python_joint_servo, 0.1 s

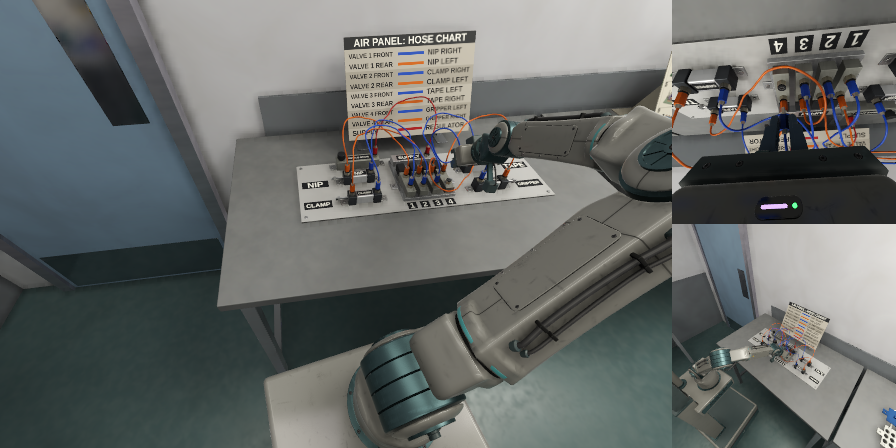R joints 89 43 57 104 -33 18 -13, 532 -398 126, 63 -11 -77, 15 99 -1, 13. Torso joints 500. Base. Camera -3 127 657, 61 -19 -77, -30 -96 0
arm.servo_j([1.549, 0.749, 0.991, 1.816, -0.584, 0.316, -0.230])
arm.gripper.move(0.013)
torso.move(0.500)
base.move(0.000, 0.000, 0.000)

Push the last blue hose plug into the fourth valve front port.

arm.servo_j([1.497, 0.774, 0.932, 1.806, -0.602, 0.280, -0.213])
arm.gripper.move(0.000)
